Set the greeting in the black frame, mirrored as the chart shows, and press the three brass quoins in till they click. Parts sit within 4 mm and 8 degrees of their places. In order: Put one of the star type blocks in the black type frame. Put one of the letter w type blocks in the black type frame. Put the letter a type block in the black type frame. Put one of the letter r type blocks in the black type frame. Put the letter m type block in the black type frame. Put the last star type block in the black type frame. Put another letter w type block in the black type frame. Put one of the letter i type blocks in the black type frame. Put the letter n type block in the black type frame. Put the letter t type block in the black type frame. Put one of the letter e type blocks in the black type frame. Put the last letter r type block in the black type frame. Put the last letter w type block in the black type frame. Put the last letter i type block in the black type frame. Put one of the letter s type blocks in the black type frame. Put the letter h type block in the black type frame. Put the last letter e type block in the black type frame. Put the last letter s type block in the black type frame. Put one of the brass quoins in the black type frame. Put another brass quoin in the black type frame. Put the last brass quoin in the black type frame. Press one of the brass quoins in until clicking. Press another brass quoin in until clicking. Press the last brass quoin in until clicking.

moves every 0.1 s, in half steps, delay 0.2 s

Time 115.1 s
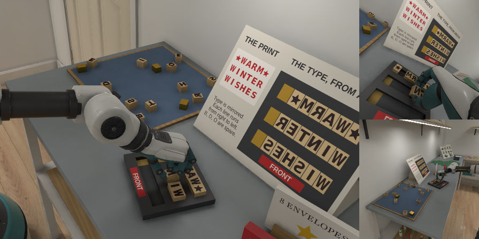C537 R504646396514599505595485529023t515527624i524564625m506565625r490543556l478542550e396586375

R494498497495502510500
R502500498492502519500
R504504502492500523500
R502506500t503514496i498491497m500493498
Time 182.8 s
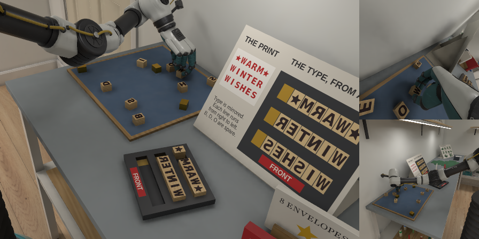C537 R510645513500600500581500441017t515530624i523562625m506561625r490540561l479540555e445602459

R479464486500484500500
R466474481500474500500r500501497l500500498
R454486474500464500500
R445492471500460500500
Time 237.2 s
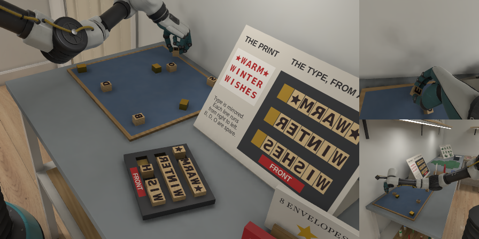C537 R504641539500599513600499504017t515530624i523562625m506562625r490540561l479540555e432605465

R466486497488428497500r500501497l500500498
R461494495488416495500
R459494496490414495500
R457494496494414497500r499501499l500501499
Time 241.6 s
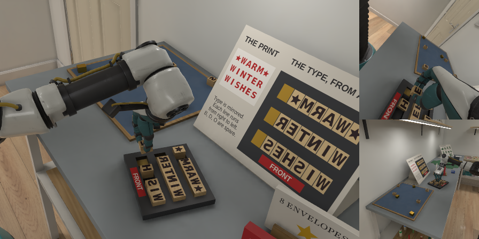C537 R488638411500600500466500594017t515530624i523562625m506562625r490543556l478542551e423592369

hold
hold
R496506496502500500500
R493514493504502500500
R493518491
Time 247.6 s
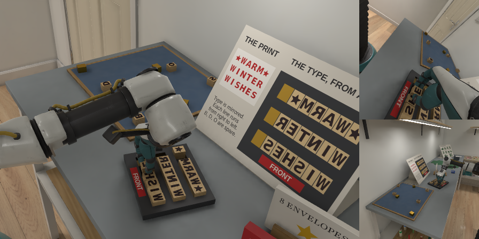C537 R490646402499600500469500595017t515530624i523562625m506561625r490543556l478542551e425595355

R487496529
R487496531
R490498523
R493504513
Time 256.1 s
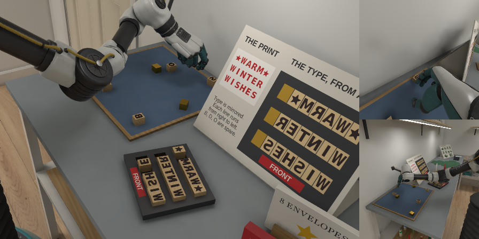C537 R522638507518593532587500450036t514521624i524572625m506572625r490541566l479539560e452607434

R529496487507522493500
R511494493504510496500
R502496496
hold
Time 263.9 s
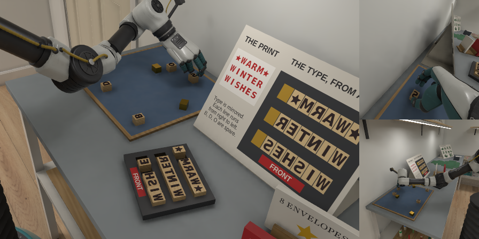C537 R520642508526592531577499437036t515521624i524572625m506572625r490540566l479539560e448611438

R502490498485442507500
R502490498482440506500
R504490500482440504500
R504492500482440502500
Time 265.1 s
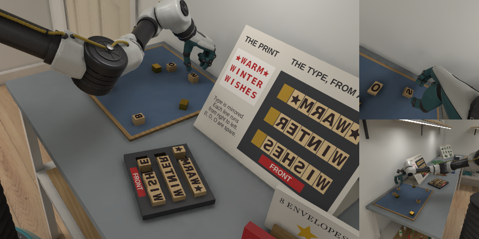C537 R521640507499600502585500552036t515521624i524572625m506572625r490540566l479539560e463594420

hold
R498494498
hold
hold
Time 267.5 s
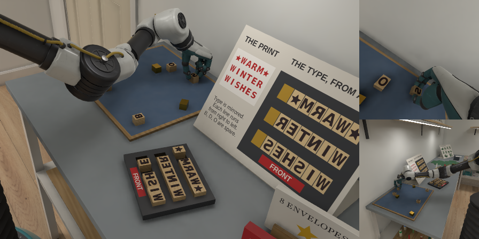C537 R520649509500600500584500554020t515529625i524563626m506564625r490540566l479539559e458603425

Rt501512496i499495498m500497498r500500498l500500498
Rt502518494i499493497m500495497r500500497l501500497
R498490498t502515496
R498472498i499492497m499493497r500500497l501501497
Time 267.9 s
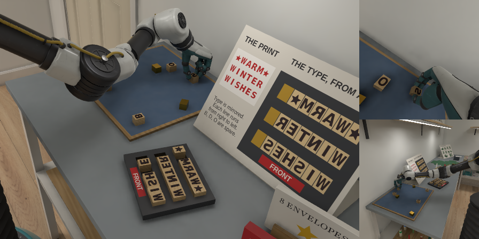C537 R520649509500600500584500554018t515530624i524562626m507563625r490540565l479539558e458603425

R498458496r500500497
R495452494500502500500l500500498
R495456488500510500500t502515496r500500497l500500498
R492464477500522500500
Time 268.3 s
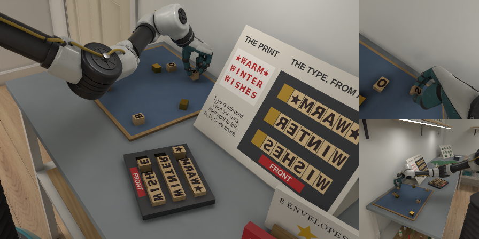C537 R520644509500600500584500554017t515531624i524562625m506563625r490540561l479540555e460599423

R487476463500536502500m500494498r500501497l500501498
R483486449500550502500
R485492447500554500500
R488496455500544500500r499501499l500501499
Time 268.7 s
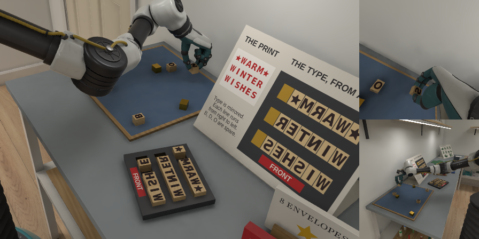C537 R518638504500600500593500537017t515531624i524562625m506563625r491540558l479540553e464593418

R491496471498526500500
R495496486498512500500
Rr500501499l500501499
hold
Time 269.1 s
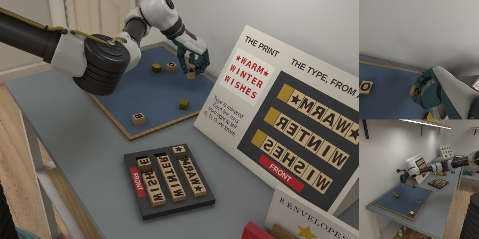C537 R517638496500600500599500511017t515531624i524562625m506563625r490541557l478541552e465592415

hold
B500502498
B499509488
B497521474
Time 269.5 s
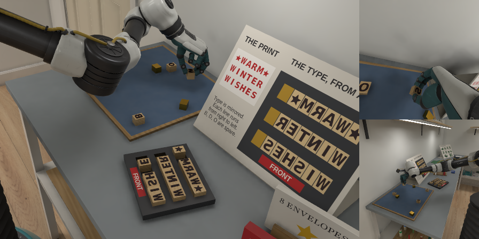C537 R517638496500600500599500510017t515531624i524562625m506563625r490542556l478542551e464592415

B496533458
B496543446
B496551436
B496555431
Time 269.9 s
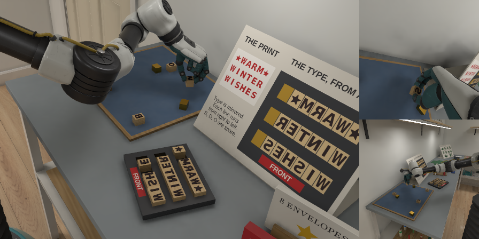C537 R514638479500600500600500501017t515531624i524562625m506563625r490542556l478542551e452591401

B496556429
B496555430
B496551435
B497544443
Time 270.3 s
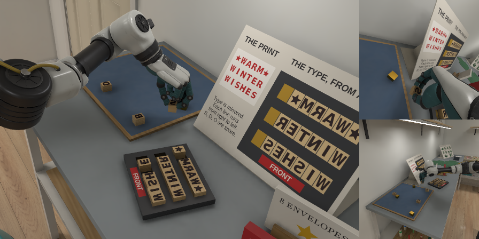C537 R500637443500600500598500480017t515531624i524562625m506563625r490542556l478542551e423592379

B497534457
B498523471
B499511486
hold
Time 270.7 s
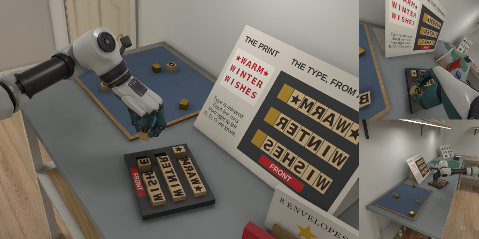C537 R486637418500600500594500465017t515531624i524562625m506563625r490542556l478542551e403592369

hold
hold
hold
hold
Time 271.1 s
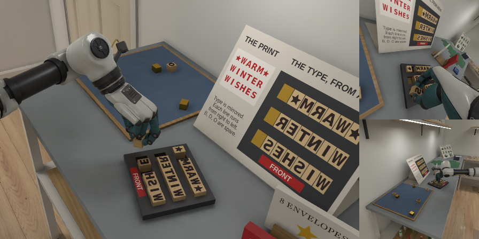C537 R486639416500600500593500464017t515531624i524562625m506563625r490542556l478542551e402592368

hold
hold
hold
hold
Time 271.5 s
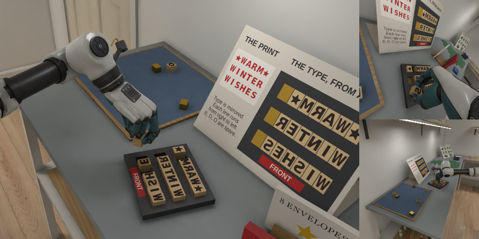C537 R485638416500600500593500464017t515531624i524562625m506563625r490542556l478542551e402592368

hold
R498498496500518500500
R499502494502538498500
R499506494504556498500
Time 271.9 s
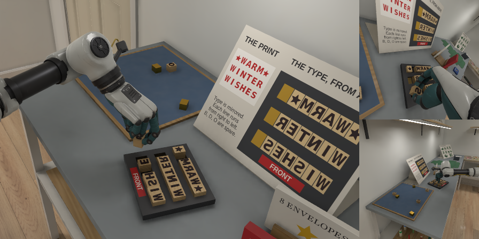C537 R485638416500600500593500463017t515531624i524562625m506563625r490542556l478542551e402594370

R499508492506566495500
R497510492507572493500
R497510492507572489500
R497506492507562487500
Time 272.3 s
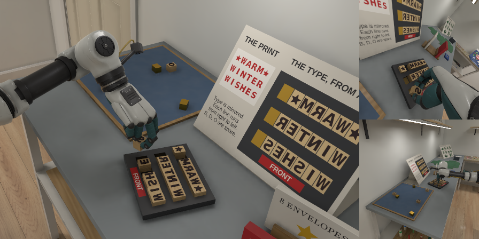C537 R486640415503600503570500429017t515531624i524562625m506563625r490542556l478542551e401604386

R497504494505548490500
R497500494503532492500
R498498496500516496500
hold
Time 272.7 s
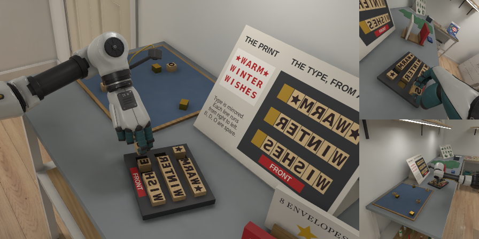C537 R486642414512599505536501407017t515531624i524562625m506563625r490542556l478542551e400606396

hold
hold
R498508500500506502500
R498518496500512502500
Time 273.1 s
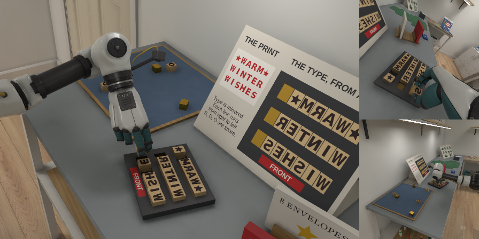C537 R486642413513599504532500405017t515531624i524562625m506563625r490542556l478542551e400607397

R503516486500510502500
R506504471
R507496467
R505496469
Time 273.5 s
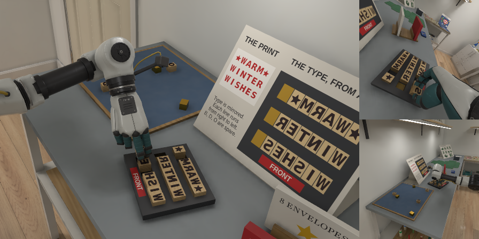C537 R487645412512599503526500404017t515531624i524562625m506563625r490542556l478542551e401606399

R504496478
R501496486
hold
R496494498
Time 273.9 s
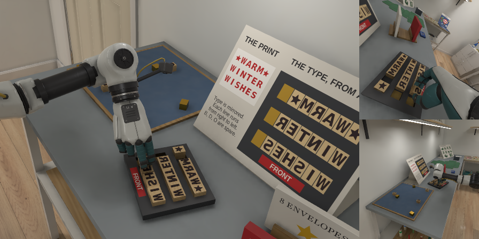C537 R489646406512599503526500404017t515531624i524562625m506563625r490542556l478542551e402605396

R491494513
R488494525t503515495i499493498r500501500
R489496529
R490500521
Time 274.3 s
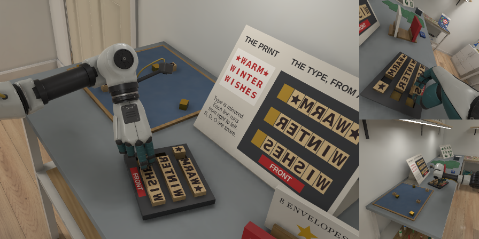C537 R488645408512599503526500404017t515531624i524562625m506563625r490542556l478542551e401605397

R493504509
R494510501
R492508497
R490502497500500502500
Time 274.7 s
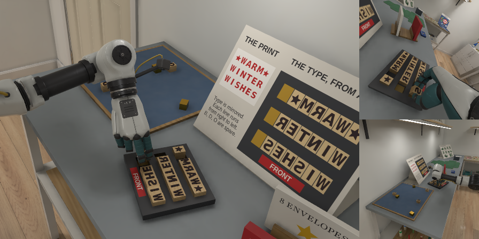C537 R487646411512599503526500404017t516531624i524562625m506563625r490543556l478542551e401607399

R498498498497502512500
R504502500492502525500
R504506504494500523500
R500506504
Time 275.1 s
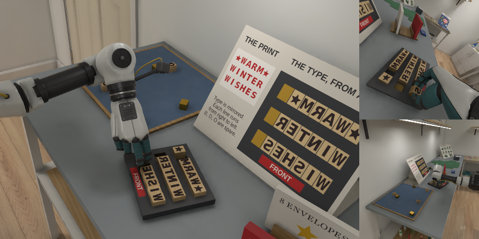C537 R487648411506600502526500403017t516531624i524562625m507563625r490543556l478542551e402604406

R498502500
R496500498
hold
R496500500
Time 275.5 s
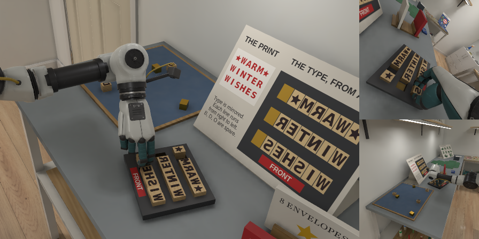C537 R487649411498600500526500403017t516531624i524562625m506563625r490543556l478542551e403601411

R496500500500500500500
hold
hold
R496496498
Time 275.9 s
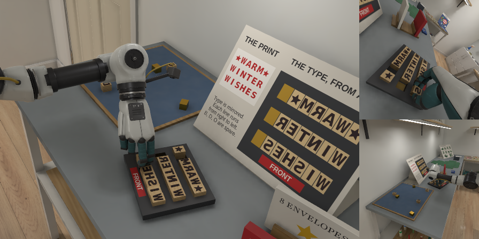C537 R487649411498600499526500403017t516531624i524562625m506563625r490543556l478542551e403601411

Rt501514496i498492498m500493497
hold
hold
Rt500511497i499494498m499495498
Rt500504499i500498499m500498499
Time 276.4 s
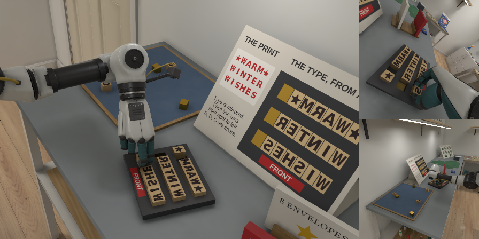C537 R487649411498600499526500403017t516531624i524562626m507563625r490543556l478542551e403601411

Rt500499500i500501500m500501500
Rt500497500i500503500m500503500
Rt500496500i500505500m500505500
hold
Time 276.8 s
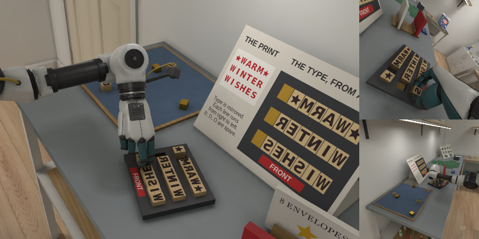C537 R487649411498600499526500403020t516528624i524564626m507564625r490543556l478542551e403602411

Rm500505501
hold
R498494498m500504501
R496482498m500505501
R494464503500498498500
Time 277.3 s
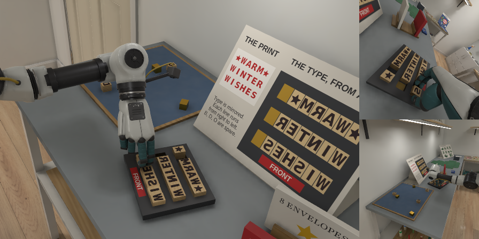C537 R487649411498600499526500403027t516526624i524568625m506567624r490543556l478542551e403601411

R482448524502488498500i500501500m500501500r500499502l500499501
R468442551502474498500m500498500r500499504l501498505
R453458578500462498500l500498503
R444480597500454500500t499500500r500499506l501498506
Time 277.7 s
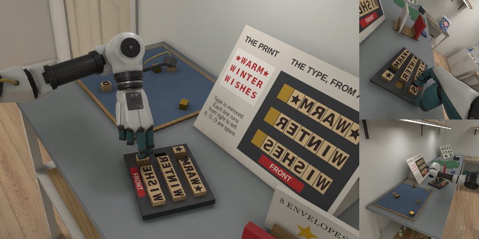C537 R484640416500600500534500406029t516525624i524569626m506570625r490542558l478541552e402604406

R441496606502450500500
R441498606502448500500r500499505
R441498606500448500500r500500502l500500502
R441496606500450500500r500500502
